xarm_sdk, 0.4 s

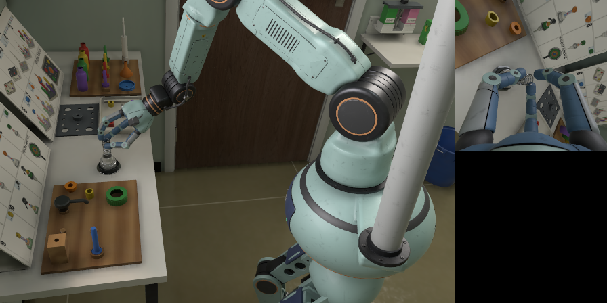R 597 -88 104, 68 43 -59, 71 -57 41, 19, tips 0 -18 147, 12 7 145, -17 10 147. Base. Camera 142 754 835, 10 -77 -63, -97 -21 10
arm.set_servo_cartesian([597.2, -87.6, 104.3, 145.2, -44.2, 77.1])
arm.set_gripper_position(111)
arm.move_thumb(0.0, -18.3, 146.5)
arm.move_index(11.9, 6.8, 144.8)
arm.move_middle(-17.2, 9.9, 147.0)
base.move(0.0, 0.0, 0.0)

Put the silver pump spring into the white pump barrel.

arm.set_servo_cartesian([598.4, -86.7, 92.5, 145.1, -44.1, 77.1])
arm.set_gripper_position(18)
arm.move_thumb(0.0, -14.5, 145.1)
arm.move_index(11.7, 6.6, 144.7)
arm.move_middle(-13.4, 5.6, 145.0)
